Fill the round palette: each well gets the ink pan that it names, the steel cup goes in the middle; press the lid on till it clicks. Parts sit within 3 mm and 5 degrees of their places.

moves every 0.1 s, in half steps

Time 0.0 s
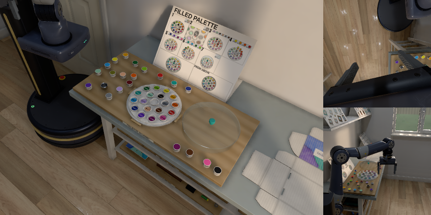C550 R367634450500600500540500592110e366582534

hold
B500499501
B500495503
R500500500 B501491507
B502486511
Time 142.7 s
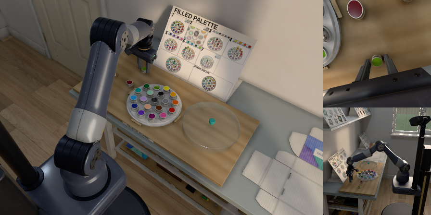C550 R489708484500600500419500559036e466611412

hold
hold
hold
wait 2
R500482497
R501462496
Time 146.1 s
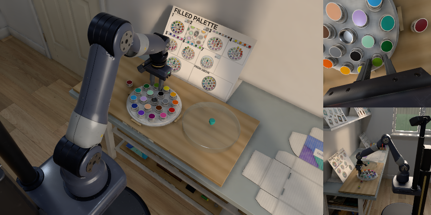C550 R505705453500600500419500559033e471597393

R500496497
R500482497
R501466496500500500505
R513450485
R529444472
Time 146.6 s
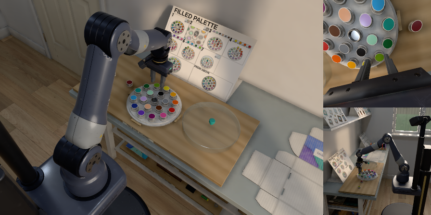C550 R507696451500600500419500559038e470594389

R550460454
R568484437
R575496428
R575498428
R574500429
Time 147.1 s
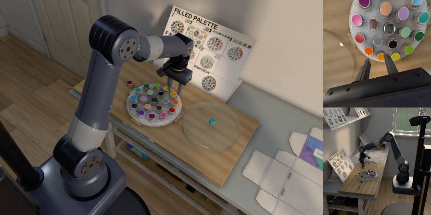C550 R526693434499600500419499559038e475592380

R575500428
R574500429
R573498431
R574500429
R573500431
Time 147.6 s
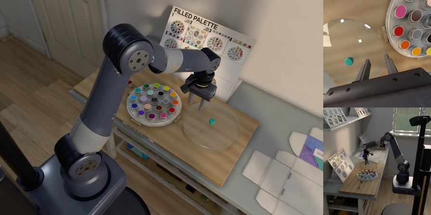C550 R546693415499600500419499559038e484593374

R570500434
R565498440
R549498452
R534498466501500498500
R517500483
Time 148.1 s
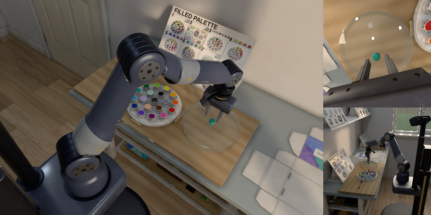C550 R560693402499600501419499559038e491596369

hold
R497498500498500499500
R497498500
R498502499
R497522500
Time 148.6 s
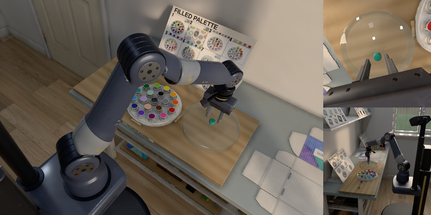C550 R560694401500600500419500559038e492596369

R494538500
R497534500
R498520499
R498510499
hold
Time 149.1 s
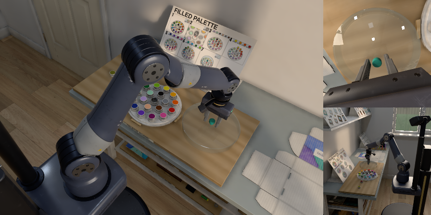C550 R560701402500600500419500559038e494598370

hold
R498498499500500500462
hold
R500498500
hold
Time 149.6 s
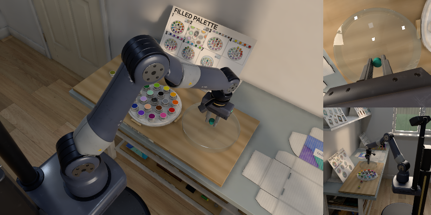C550 R560701401500600500419500559023e494598370

hold
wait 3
R498478499
R496458499503500500500
R486436504
R471428512500500500500
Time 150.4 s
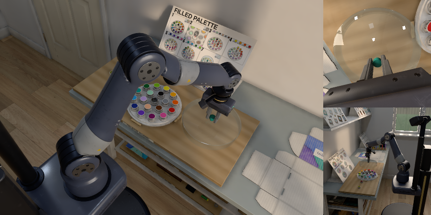C550 R559693402500600501419499559023e490595369

R445448527
R422478538
R412492543
R410496544
R410498544
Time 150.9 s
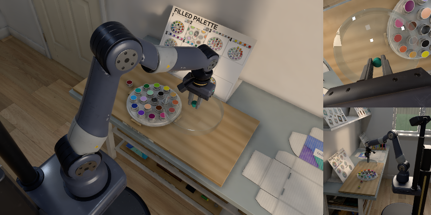C550 R538686412500600501419500559023e476588369

R410498544
R410498544
R410498544
R412498543
R415502543
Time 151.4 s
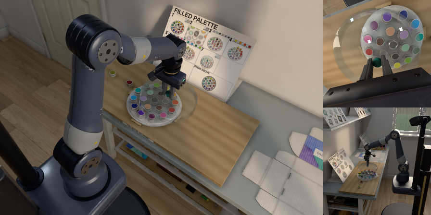C550 R514686425501600500419500559023e465585369

R429520534
R449538525
R475542513
R493532502
R500516497
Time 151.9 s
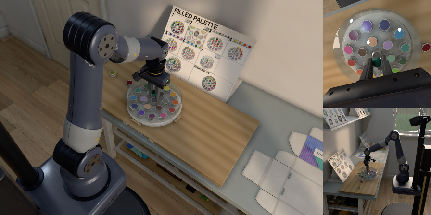C550 R502694431500600501419500559023e463586373

hold
hold
R501502498
R503508500
R501510498
